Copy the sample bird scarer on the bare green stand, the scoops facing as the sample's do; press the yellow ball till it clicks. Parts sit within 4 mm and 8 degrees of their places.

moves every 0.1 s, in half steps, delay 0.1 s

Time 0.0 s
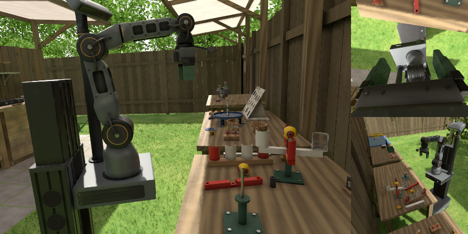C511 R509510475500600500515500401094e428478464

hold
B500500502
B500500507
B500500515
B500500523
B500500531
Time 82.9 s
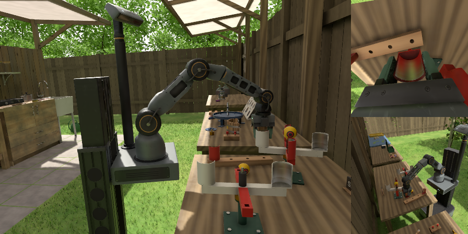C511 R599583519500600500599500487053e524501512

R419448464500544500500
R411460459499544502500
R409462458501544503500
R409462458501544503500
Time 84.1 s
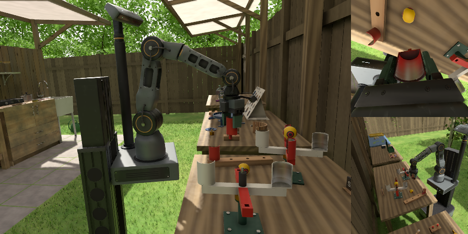C511 R555560482500600500541500409053e480478503

R493500390499544502500
R495506391497540501500
R495512391498538499500
R492518392500534500500
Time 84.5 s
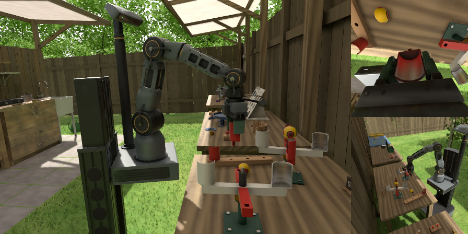C511 R553561460500600500512500401053e483479497

R491524393500532500500
R489530401497526501500
R491530411497522501500
R493526433500516500500
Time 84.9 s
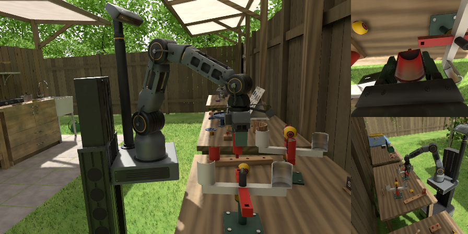C511 R550566439500600500490500400053e489482488

R495518454500510500500
R498508478
hold
hold
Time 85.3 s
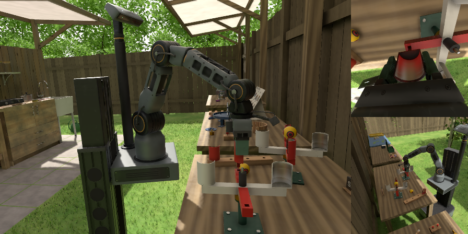C511 R550569431500600501484500401053e492485482

R502508501
R504516502
R504520502
R502518501
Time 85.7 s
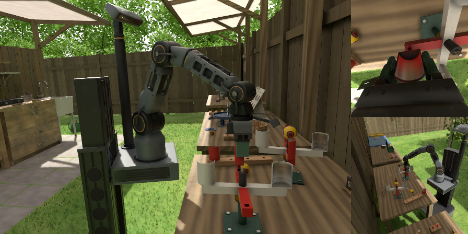C511 R550571431500600500484500401053e493485482

R500518500
R498520499
R497522501
R500522500
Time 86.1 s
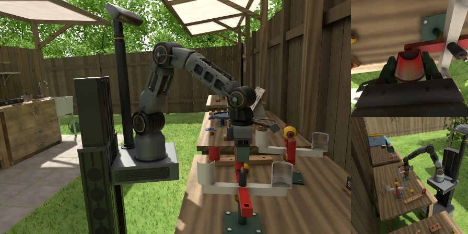C511 R550575431500600500484500401053e494486481

R502514501
hold
hold
hold
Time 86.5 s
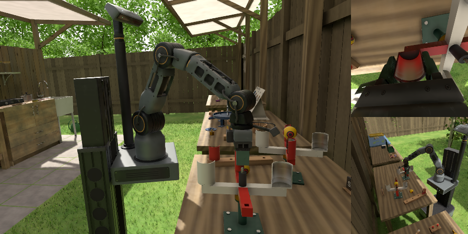C511 R550577431500600500484500401053e495486480

R500500500500500500513
hold
hold
hold
hold
